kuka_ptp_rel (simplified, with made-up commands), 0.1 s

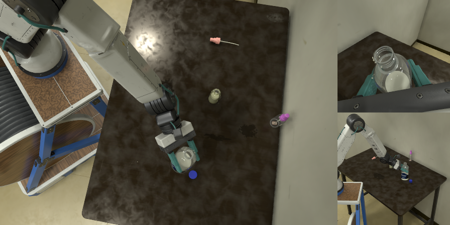R joints 61 31 123 -128 42 -37, 442 -643 142, -12 -86 -49, -98 3 20, 59. Camera 358 -667 1049, 14 20 -97, 83 -56 0

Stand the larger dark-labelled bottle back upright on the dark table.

PTP_REL {A1 1.43, A2 0.86, A3 -2.05, A4 1.31, A5 -0.71, A6 1.62}
GRIP(54.7)
